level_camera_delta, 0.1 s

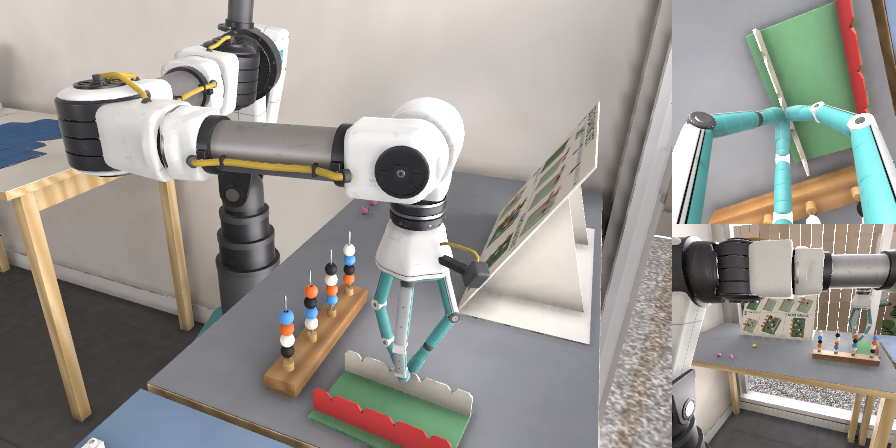R 87 442 520, 0 100 0, -98 0 -20, 0, tips 0 -5 199, 6 4 200, -5 1 199. Base. Camera 1283, 0 43 91, 100 0 0

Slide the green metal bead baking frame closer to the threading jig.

R497500501t500509497i487493495m513495494 B500500500
